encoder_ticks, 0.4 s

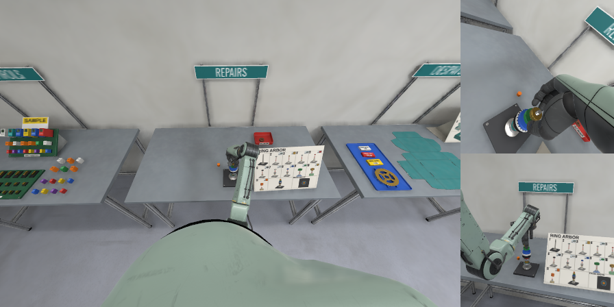R joints 30 17 97 22 -84 -35, 615 -211 192, -1 -1 -100, 99 14 -1, 34, tips 20 29 149, 31 83 150, 8 82 150, -13 48 79. Torso joints 839. Base. Head -18 51. Camera 102 -24 954, 60 -20 -78, -31 -95 0
2395,2247,3149,2294,1088,1651,34,20,29,149,31,83,150,8,82,150,-13,48,79,839,0,0,2048,1842,2628

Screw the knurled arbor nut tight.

2435,2367,2957,2466,930,1242,33,20,31,149,31,81,150,8,81,150,-13,48,80,839,0,0,2048,1842,2628
